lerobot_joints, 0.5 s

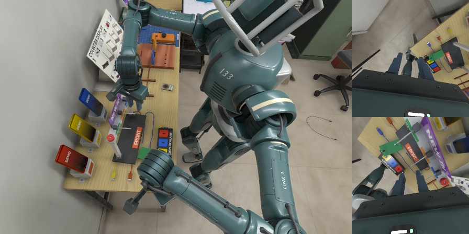R joints 99 20 -92 100 -81 90 -149, 419 -25 260, 0 0 -100, 75 -66 0, 28. L joints 100 70 -86 114 99 -102 -114, 392 325 294, -1 2 -100, 37 -93 -2, 42. Torso joints 465. Base. Camera 409 456 906, -18 -51 -84, -97 24 6
{"right_j1.pos": 99.1, "right_j2.pos": 20.2, "right_j3.pos": -91.8, "right_j4.pos": 99.7, "right_j5.pos": -81.4, "right_j6.pos": 89.6, "right_j7.pos": -149.3, "right_grip.pos": 26, "left_j1.pos": 99.9, "left_j2.pos": 70.2, "left_j3.pos": -85.6, "left_j4.pos": 113.9, "left_j5.pos": 98.7, "left_j6.pos": -102.3, "left_j7.pos": -113.7, "left_grip.pos": 38, "t1.pos": 465.5, "forward.pos": 0.0, "left.pos": 0.0, "turn_left.pos": 0.0}

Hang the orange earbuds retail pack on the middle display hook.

{"right_j1.pos": 99.5, "right_j2.pos": 47.3, "right_j3.pos": -95.4, "right_j4.pos": 120.4, "right_j5.pos": -83.4, "right_j6.pos": 88.1, "right_j7.pos": -124.9, "right_grip.pos": 26, "left_j1.pos": 99.8, "left_j2.pos": 70.3, "left_j3.pos": -85.7, "left_j4.pos": 114.0, "left_j5.pos": 98.5, "left_j6.pos": -102.2, "left_j7.pos": -113.7, "left_grip.pos": 38, "t1.pos": 466.5, "forward.pos": -0.1, "left.pos": -0.1, "turn_left.pos": 0.0}
